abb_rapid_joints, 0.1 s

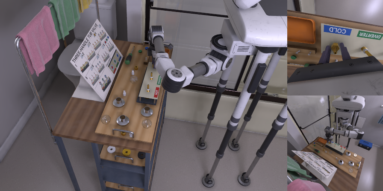R joints -46 98 80 131 77 93 85, 573 -121 93, 0 0 -100, -17 99 0, 32. Torso joints 596. Camera 663 1103 1096, -2 -69 -72, -100 1 2
MoveAbsJ [-46.4,97.8,79.7,130.9,77.4,92.8,84.8], vmax, fine, tool0;
g_MoveTo 31.5;
Set_torso [596.4];

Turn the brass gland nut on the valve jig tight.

MoveAbsJ [-47.2,100.2,80.7,131.1,76.3,89.9,58.6], vmax, fine, tool0;
